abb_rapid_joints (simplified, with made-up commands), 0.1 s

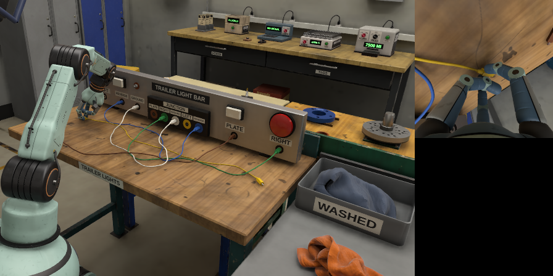R joints -31 27 75 20 66 -93, 448 382 877, -18 39 -90, -38 82 43, 16, tips 0 24 114, 12 3 142, -11 2 143. Torso joints 93. Base. Camera -487 -884 1485, 76 50 -42, 57 -82 4
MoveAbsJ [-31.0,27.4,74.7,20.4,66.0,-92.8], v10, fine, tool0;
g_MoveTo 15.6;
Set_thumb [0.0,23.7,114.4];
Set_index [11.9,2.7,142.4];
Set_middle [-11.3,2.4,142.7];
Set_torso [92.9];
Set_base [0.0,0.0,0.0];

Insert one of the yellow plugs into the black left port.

MoveAbsJ [-31.5,25.5,72.8,19.8,68.1,-88.2], v150, fine, tool0;
g_MoveTo 0.9;
Set_thumb [0.0,24.1,114.7];
Set_index [-2.7,1.0,134.7];
Set_middle [2.7,1.4,135.6];
